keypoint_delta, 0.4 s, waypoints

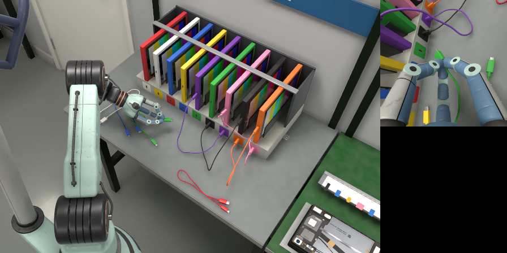R -121 1132 923, 86 47 -19, -51 81 -29, 0, tips 0 -7 146, 7 3 147, -7 3 147. Base. Camera 1205, -1 79 62, 100 1 0

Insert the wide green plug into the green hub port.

R493505484511477528517475518t500504497i490496495m509496495 B500500500
